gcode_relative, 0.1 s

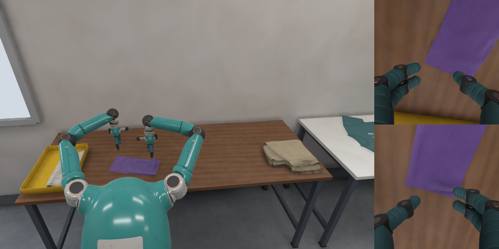R 487 -96 923, 1 1 -100, 99 14 1, 50, tips 0 -34 146, 12 33 147, -12 33 147. L 588 126 924, 1 0 -100, -99 -14 -1, 50, tips 0 34 145, 12 -33 146, -12 -33 147. Base. Camera -756 -212 1877, 85 -8 -52, -9 -100 0

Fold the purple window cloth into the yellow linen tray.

T1 G91 G1 X-5.4 Y3.9 Z-0.4 A0.0 B0.0 C2.9 S50.0
T2 G91 G1 X1.7 Y-3.5 Z-0.4 A0.1 B0.1 C3.3 S50.4
